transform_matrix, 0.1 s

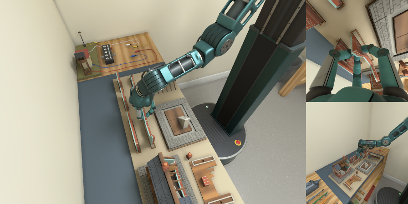R 595 14 78, 10 10 -99, -37 93 6, 5, tips 0 -7 149, 17 10 152, -5 3 151. Base. Camera 707 404 705, -24 -56 -80, -90 44 -4
matrix: -0.923 -0.372 0.098 0.595 -0.362 0.926 0.101 0.014 -0.129 0.058 -0.990 0.078; gripper: 0.005; thumb: 0.000 -0.007 0.149; index: 0.017 0.010 0.152; middle: -0.005 0.003 0.151
base: 0.000 0.000 0.000

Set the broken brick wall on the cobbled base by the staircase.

matrix: -0.921 -0.373 0.110 0.590 -0.362 0.926 0.103 0.016 -0.141 0.055 -0.989 0.081; gripper: 0.017; thumb: 0.000 0.009 0.138; index: -0.013 -0.007 0.131; middle: 0.022 -0.013 0.127
